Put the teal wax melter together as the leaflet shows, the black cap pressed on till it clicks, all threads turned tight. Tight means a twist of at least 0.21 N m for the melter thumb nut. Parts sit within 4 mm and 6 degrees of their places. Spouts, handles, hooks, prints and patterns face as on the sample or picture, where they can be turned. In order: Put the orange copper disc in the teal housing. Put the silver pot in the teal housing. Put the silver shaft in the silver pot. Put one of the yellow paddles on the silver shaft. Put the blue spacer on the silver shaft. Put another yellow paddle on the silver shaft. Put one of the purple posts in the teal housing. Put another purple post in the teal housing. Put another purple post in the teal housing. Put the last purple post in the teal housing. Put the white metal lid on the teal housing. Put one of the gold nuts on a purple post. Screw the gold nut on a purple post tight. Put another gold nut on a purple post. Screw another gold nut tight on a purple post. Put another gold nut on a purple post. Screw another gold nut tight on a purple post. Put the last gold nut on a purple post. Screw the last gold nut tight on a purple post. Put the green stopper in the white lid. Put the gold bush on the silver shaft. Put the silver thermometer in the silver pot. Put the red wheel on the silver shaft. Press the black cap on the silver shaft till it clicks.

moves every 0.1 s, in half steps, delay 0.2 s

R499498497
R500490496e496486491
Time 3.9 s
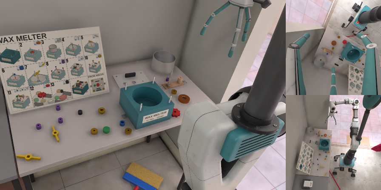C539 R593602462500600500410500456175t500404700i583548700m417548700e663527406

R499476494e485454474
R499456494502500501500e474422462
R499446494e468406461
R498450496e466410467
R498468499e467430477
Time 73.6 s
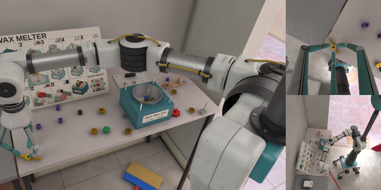C539 R426679375500600500588500547032t500477700i520512700m480511700e508595409

hold
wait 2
R505514496
R506528495
R506536495
R505532496
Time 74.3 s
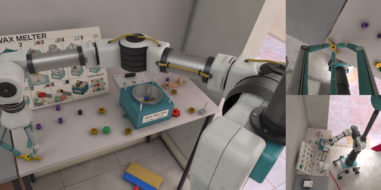C539 R426679375500600500588500547032t500477700i520512700m480511700e508595410

R502522496
hold
hold
Rt500503500i497498500m503499500
Rt500505500i495497500m505497500
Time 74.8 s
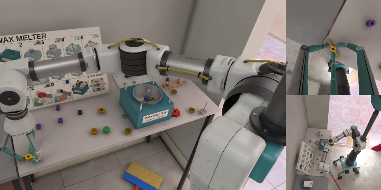C539 R427685374500600500588500547032t500477700i520512700m480511700e508598409

Rt500505500
Rt500505500i495497500m505497500
Rt500505500i495497500m505497500
Rt500505500i499499500m505497500
Rt500503499i496497498m504498498
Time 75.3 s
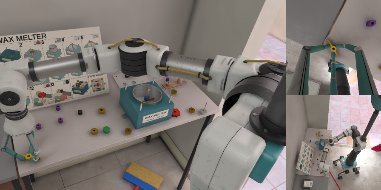C539 R427685374500600500588500547021t500483700i515509700m485508700e508598409

Rt500506497i490494496m509495496
Rt500510496i484491494m514492494
Rt500511496m515492494
hold
hold
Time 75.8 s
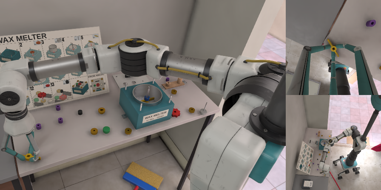C539 R427685374500600500588500547017t500486699i514508700m487507700e508598409

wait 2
R516476508500506500500
R532454521500512500500
R560440543500520500500
R584442558500526500500
R600446571500530500500
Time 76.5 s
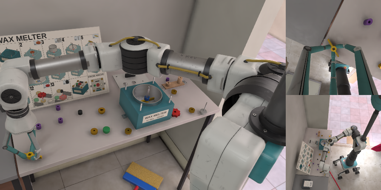C539 R429682376500600500590500544017t500486699i514508700m487507699e510596412

R608452575499532498500
R611454578499532498500
R611456578500534497500
R611456578500534497500
R609456576500534497500
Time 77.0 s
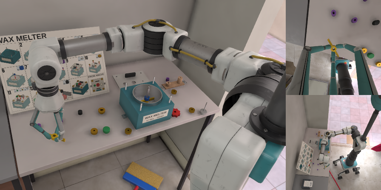C539 R448672390499600500597501525017t500486699i513508700m487507699e526590434

R611456575499532498500
R611456575500532497500
R609456576500532497500e617472556
R609456576500532497500
R609458576499534498500
